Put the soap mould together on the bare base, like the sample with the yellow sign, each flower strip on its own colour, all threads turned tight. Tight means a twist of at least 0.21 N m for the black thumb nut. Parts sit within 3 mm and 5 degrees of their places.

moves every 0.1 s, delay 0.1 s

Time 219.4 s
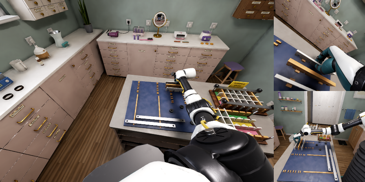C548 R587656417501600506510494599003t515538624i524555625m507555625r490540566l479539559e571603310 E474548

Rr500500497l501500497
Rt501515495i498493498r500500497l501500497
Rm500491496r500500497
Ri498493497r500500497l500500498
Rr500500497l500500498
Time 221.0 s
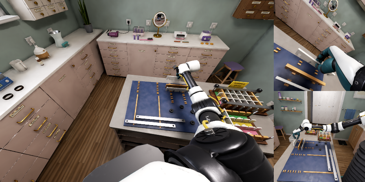C548 R586637417501600506510493599001t515539624i523556625m507555625r490543556l478542551e577599309 E474548

R499469499
R499480499
R499489498
hold
R499498498
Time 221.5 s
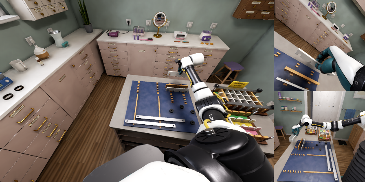C548 R586629417501600506510494599001t515539624i523556625m507555625r490543556l478542551e580596310 E474548

hold
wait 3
Rm498491495
B498499492
B495498477
B491497460
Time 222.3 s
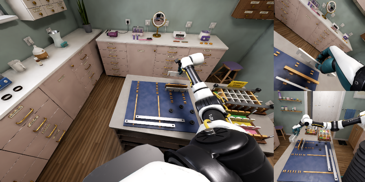C548 R587629416501600506510494599001t515539624i523556625m506554625r490543556l478542551e580596309 E474548

B488496446
B486495435
B485495428
B484495426
B484495428
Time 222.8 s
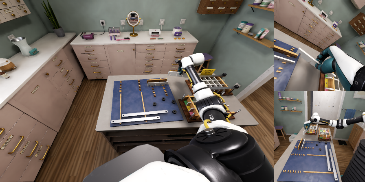C548 R586629417501600506510494599001t515539624i523556625m506554625r490543556l478542551e579596310 E474548

B486495435
B489496447
B492497461
B495498478
hold
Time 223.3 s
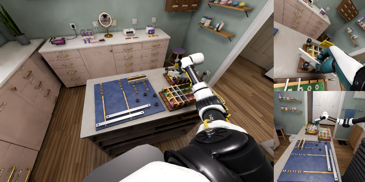C548 R586629417501600507510493599001t515539624i523556625m506554625r490543556l478542551e579596310 E474548

hold
hold
R500498495500504500500 B500500500
R502498490500508500500
R504498484500514500500
